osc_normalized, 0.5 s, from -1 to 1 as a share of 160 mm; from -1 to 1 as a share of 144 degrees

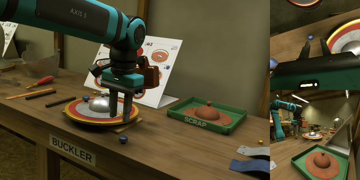R 439 123 79, -1 1 -100, -27 96 1, 35. Camera 58 -403 342, 61 74 -28, 79 -61 7

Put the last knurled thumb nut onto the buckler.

[0.004, -0.029, -0.100, 0.000, -0.001, 0.013, 0.36]
